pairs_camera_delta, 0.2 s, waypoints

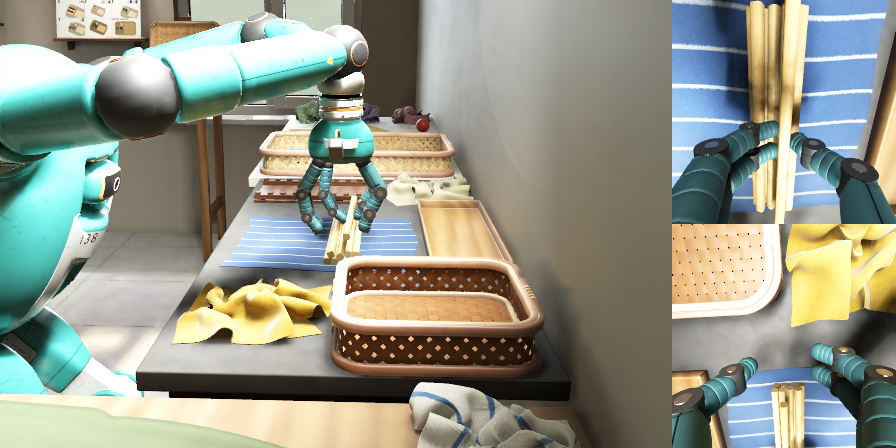R 7 -3 1088, 0 96 27, -100 -1 5, 49, tips 0 -34 146, 12 33 147, -12 33 147. L 24 -20 1299, 9 96 26, 99 -6 -9, 7, tips 0 13 145, 12 -12 147, -12 -12 146. Base. Camera 391, 0 -96 -27

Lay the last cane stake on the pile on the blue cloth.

R: grip=+1 thumb thumb_x=+0 thumb_y=+0 thumb_z=+0 index index_x=+0 index_y=+0 index_z=+0 middle middle_x=+0 middle_y=+0 middle_z=+0 | L: position x=+0 y=+7 z=-1 rotation rx=-0.1 ry=+0.0 rz=-0.1 grip=-7 thumb thumb_x=+0 thumb_y=-9 thumb_z=-4 index index_x=+0 index_y=+7 index_z=-2 middle middle_x=+0 middle_y=+6 middle_z=-2 | base forward=+0 left=+0 turn_left=+0.0
